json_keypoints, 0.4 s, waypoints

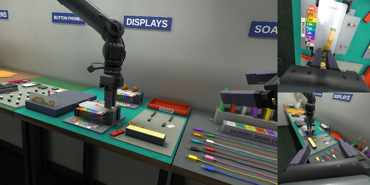R 173 -89 250, 69 68 -26, 72 -58 38, 94. L 346 311 81, 0 0 -100, 100 -9 0, 20. Base. Camera -270 28 316, 93 26 -25, 29 -95 10
{"right": {"points": [90.8, -170.5, 281.9, 132.0, -56.0, 228.7, 214.1, -122.1, 272.1]}, "left": {"points": [346.0, 311.0, 200.6, 365.8, 309.2, 80.6, 325.9, 312.9, 80.6]}, "base": [0.0, 0.0, 0.000]}

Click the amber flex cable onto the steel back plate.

{"right": {"points": [90.8, -170.4, 281.9, 132.0, -55.9, 228.7, 214.1, -122.0, 272.1]}, "left": {"points": [346.5, 311.4, 200.7, 368.9, 309.5, 80.6, 323.0, 313.8, 80.9]}, "base": [0.4, 0.0, 0.000]}
